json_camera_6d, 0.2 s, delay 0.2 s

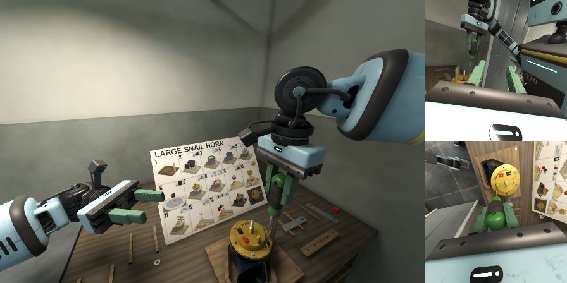R 141 110 324, -1 94 35, -44 -32 84, 32. L -124 127 297, 93 -9 -35, -30 33 -90, 46. Base. Camera 469, 0 -94 -34
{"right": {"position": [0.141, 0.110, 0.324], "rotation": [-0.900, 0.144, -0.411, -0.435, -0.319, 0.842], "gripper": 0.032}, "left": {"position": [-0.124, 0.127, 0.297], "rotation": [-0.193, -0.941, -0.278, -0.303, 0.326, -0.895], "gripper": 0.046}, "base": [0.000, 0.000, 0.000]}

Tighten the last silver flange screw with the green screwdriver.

{"right": {"position": [0.141, 0.113, 0.324], "rotation": [-0.868, -0.177, 0.465, 0.497, -0.299, 0.815], "gripper": 0.000}, "left": {"position": [-0.124, 0.127, 0.298], "rotation": [-0.192, -0.941, -0.278, -0.303, 0.327, -0.895], "gripper": 0.046}, "base": [0.000, 0.000, 0.000]}
